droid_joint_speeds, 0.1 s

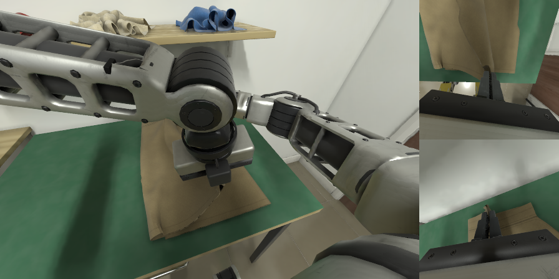R joints 74 21 -76 71 37 -54 71, 691 -78 894, 77 14 -62, -6 -96 -28, 4. L joints 112 -1 -93 111 97 -72 102, 281 -114 950, 15 -18 -97, -19 -97 15, 3. Torso joints 337. Base. Head -22 42. Camera 118 -31 1217, 69 -28 -67, -37 -93 0

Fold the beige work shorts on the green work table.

[0.03, 0.19, -0.10, 0.00, 0.33, 0.19, -0.08, 0.99, -0.15, -0.32, -0.16, -0.22, -0.26, 0.20, 0.07, 0.96, -0.004, 0.000, 0.000, 0.00, 0.00, 0.00]
